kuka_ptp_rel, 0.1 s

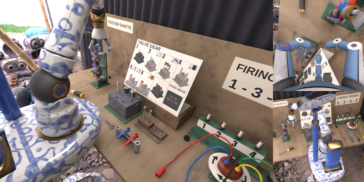R joints -10 30 41 90 -21 68 55, 436 311 286, 2 1 -100, 100 1 2, 43, tips 0 -30 132, 26 15 132, -25 15 133. Torso joints 587. Base. Camera -40 -470 609, 61 58 -54, 72 -69 7

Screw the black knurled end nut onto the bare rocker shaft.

PTP_REL {A1 4.22, A2 -2.83, A3 0.56, A4 4.34, A5 1.36, A6 -2.00, A7 -4.96}
